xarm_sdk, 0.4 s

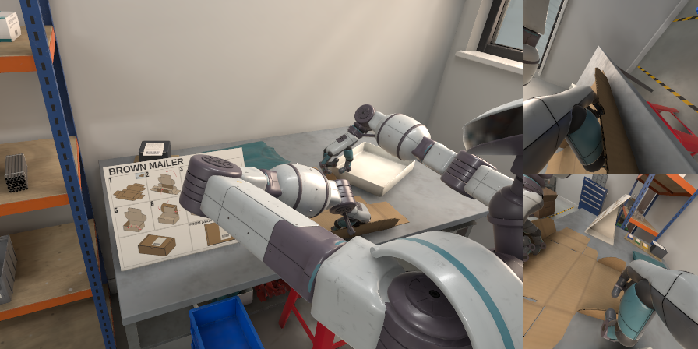R 926 -246 76, -7 1 -100, 18 98 0, 14, tips 25 34 133, 26 83 135, 9 54 93. L 684 -154 3, 40 1 -92, -6 100 -2, 18, tips 23 -32 131, 25 -87 132, 9 -54 84. Base. Camera -126 542 800, 79 -35 -51, -38 -92 6
right.set_servo_cartesian([926.4, -246.0, 76.2, 179.9, -4.2, 169.7])
right.set_gripper_position(102)
right.move_thumb(24.5, 33.8, 133.2)
right.move_index(25.6, 82.9, 135.0)
right.move_middle(8.5, 54.2, 92.5)
left.set_servo_cartesian([683.9, -153.7, 2.7, -178.8, 23.7, -175.9])
left.set_gripper_position(129)
left.move_thumb(23.0, -32.1, 131.3)
left.move_index(25.5, -87.1, 132.2)
left.move_middle(8.9, -54.0, 83.8)
base.move(0.0, 0.0, 0.0)

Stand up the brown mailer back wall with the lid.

right.set_servo_cartesian([936.8, -247.0, 73.3, 179.9, -4.2, 169.7])
right.set_gripper_position(99)
right.move_index(25.6, 83.5, 135.2)
right.move_middle(8.5, 54.2, 92.6)
left.set_servo_cartesian([685.3, -150.6, 5.7, -180.0, 23.7, -176.6])
left.set_gripper_position(163)
left.move_thumb(24.0, -28.0, 133.2)
left.move_index(24.5, -88.0, 135.1)
left.move_middle(8.9, -54.2, 87.0)
base.move(0.1, 0.0, 0.0)
